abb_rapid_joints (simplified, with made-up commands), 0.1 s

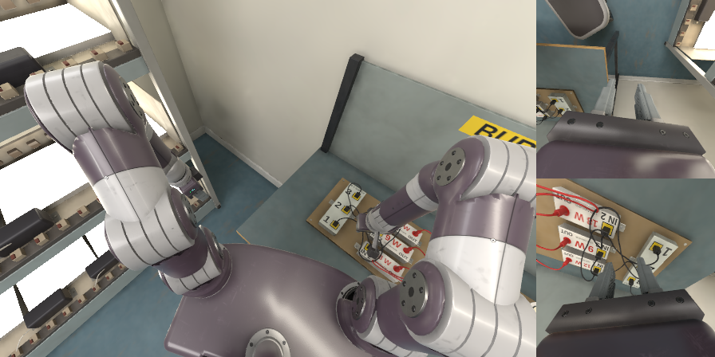R joints 8 2 53 118 36 -9 -50, 331 -246 194, 23 -12 -97, -9 99 -15, 40. L joints 42 4 29 127 36 21 -110, 287 330 264, 17 -12 -98, 57 82 0, 36. Torso joints 829. Base. Camera 9 18 892, 52 14 -84, 25 -97 0
T_ROB_R: MoveAbsJ [7.7,1.7,53.0,118.4,36.0,-9.0,-49.9], v10, fine, tool0;
T_ROB_R: g_MoveTo 39.8;
T_ROB_L: MoveAbsJ [41.7,3.9,29.0,127.1,35.5,20.6,-110.2], v10, fine, tool0;
T_ROB_L: g_MoveTo 35.8;
Set_torso [829.4];
Set_base [0.0,0.0,0.0];

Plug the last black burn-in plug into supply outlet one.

T_ROB_R: MoveAbsJ [20.9,-7.5,55.0,117.9,24.0,4.7,-61.1], v600, fine, tool0;
T_ROB_L: MoveAbsJ [41.7,3.8,29.1,127.2,35.5,20.5,-110.2], v10, fine, tool0;
